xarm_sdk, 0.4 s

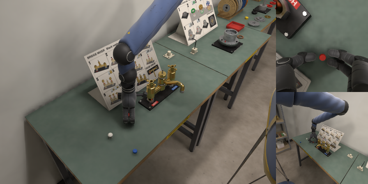R 689 -104 5, 0 1 -100, -48 88 0, 32, tips 0 -28 159, 15 26 160, -15 26 160. Camera 313 507 844, 34 -64 -69, -88 -47 0
arm.set_servo_cartesian([689.4, -103.9, 4.9, 179.7, 0.2, -151.3])
arm.set_gripper_position(178)
arm.move_thumb(0.0, -28.1, 158.8)
arm.move_index(15.2, 26.5, 160.1)
arm.move_middle(-15.2, 26.0, 160.0)

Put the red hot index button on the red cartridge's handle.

arm.set_servo_cartesian([689.8, -103.5, 4.7, 179.7, 0.2, -151.3])
arm.set_gripper_position(106)
arm.move_thumb(0.0, -21.7, 158.8)
arm.move_index(15.2, 18.9, 160.1)
arm.move_middle(-15.2, 18.4, 160.1)
